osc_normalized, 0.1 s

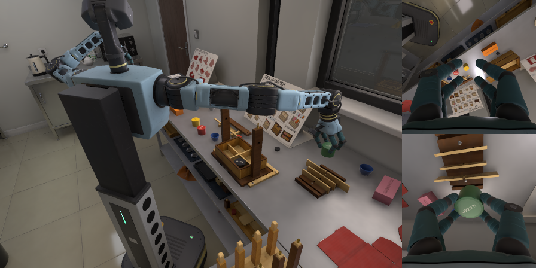R 329 -755 156, 4 -20 -98, 69 71 -12, 35, tips 19 -25 130, 19 26 131, -19 26 131, -19 -27 131. L 411 296 401, 23 -18 -96, 93 32 16, 22, tips 19 19 131, 19 -19 131, -19 -19 131, -19 19 131. Base. Camera -561 -633 753, 74 39 -54, 42 -91 -9

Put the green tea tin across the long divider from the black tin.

[0.000, 0.000, 0.000, 0.000, 0.000, 0.000, 0.64, 0.000, 0.000, 0.000, 0.000, 0.000, 0.000, 0.000, 0.000, 0.000, 0.000, 0.000, 0.000, 0.000, 0.000, 0.000, 0.000, 0.000, 0.000, 0.61, 0.000, 0.000, 0.000, 0.000, 0.000, 0.000, 0.000, 0.000, 0.000, 0.000, 0.000, 0.000, 0.086, 0.167, -0.070]
